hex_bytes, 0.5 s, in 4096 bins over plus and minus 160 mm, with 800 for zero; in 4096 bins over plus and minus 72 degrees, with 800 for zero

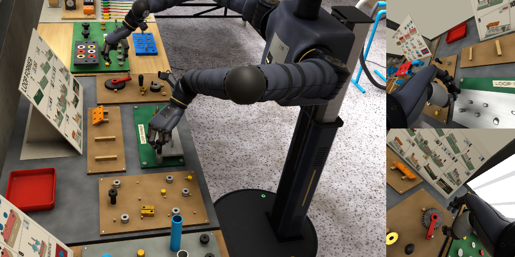R -246 778 1456, 0 100 0, -93 0 -36, 42, tips 15 18 124, 24 75 125, 6 75 125, -10 40 66, -21 39 60. L -42 809 989, 0 100 0, 71 0 70, 16, tips 16 -31 124, 23 -63 125, 5 -62 125, -10 -41 63, -21 -40 57. Base. Camera 890, 5 60 80, 100 -8 0

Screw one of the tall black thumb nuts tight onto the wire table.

8008008008008008009198008008008008008008008008008008008008008008007F98038027FC7F7E0BFC57F681980E7FF7F380A80A7F880D8018007CA8027ED7E4800800800
